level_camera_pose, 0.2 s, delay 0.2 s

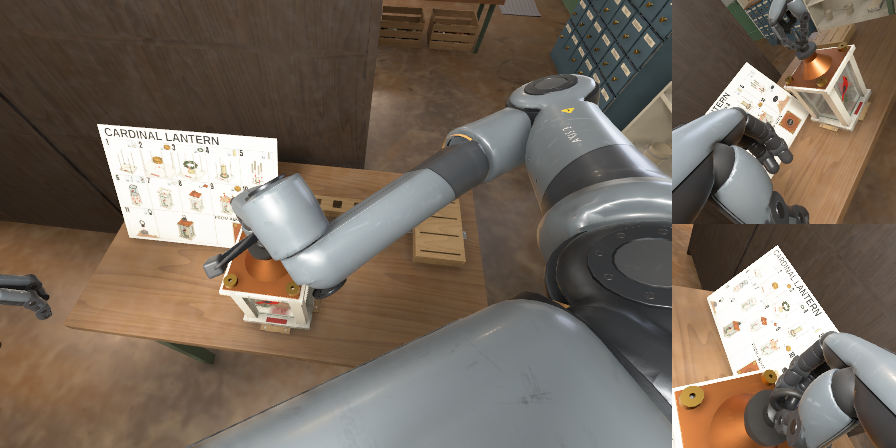R -130 462 270, -3 100 2, -53 -3 84, 5, tips 12 37 121, 24 57 123, 6 60 124, -14 42 56. L -433 426 111, 0 100 -1, -60 -1 -80, 45, tips 17 -16 123, 26 -77 125, 6 -77 125, -13 -40 66. Base. Head -23 57. Camera 1594, 0 84 54, 100 0 0
R468615317497600502447497584005t500500500i500500500m500500500r500500500 L392607278500600499440499420045t500500500i500500500m500500500r500500500 B500500500 E500500

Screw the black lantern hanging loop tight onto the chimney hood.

R468617318500600501485499599000t509529485i499485493m500484491r500500501 Li501500500
